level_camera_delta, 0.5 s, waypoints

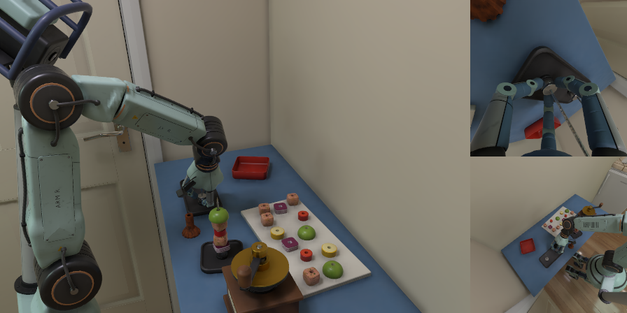R -122 572 926, -18 89 42, -34 -45 82, 22, tips 0 -19 146, 18 9 147, -16 9 147. Base. Camera 605, -2 44 90, 100 5 0

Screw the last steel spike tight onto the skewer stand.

R499501500500595500485t500506498i488496495m509494496
